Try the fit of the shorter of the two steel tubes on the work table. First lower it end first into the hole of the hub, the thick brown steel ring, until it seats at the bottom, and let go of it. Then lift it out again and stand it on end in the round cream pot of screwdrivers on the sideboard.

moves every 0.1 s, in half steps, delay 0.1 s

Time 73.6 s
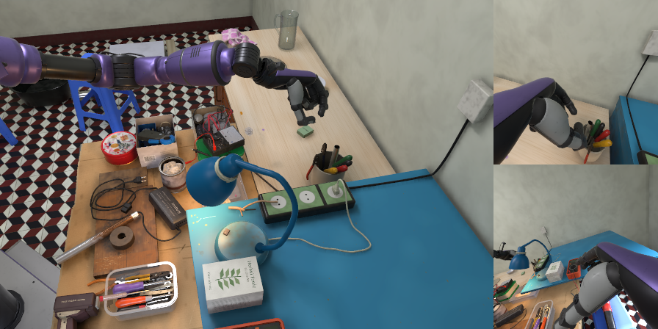C547 R417689285517557581599490486168t526481716i537682718m507683719r478684713l451681680e256687205 L566714507547577457432500426012t530445695i530390698m511424630r483429615l463432604e389689538

hold
hold
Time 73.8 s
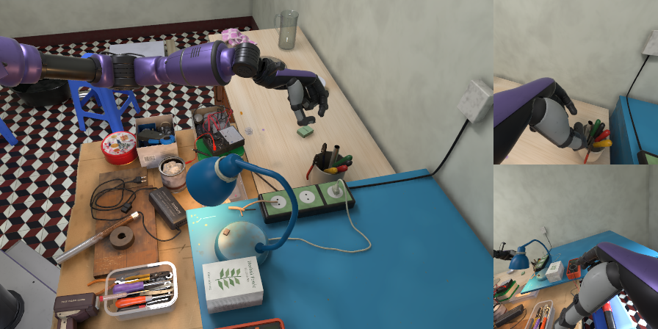C547 R417689285517557581599490486168t526481716i537682718m507683719r478684713l451681680e256687205 L566714507547577457432500426012t530445695i530390698m511424630r483429615l463432604e389689538

done
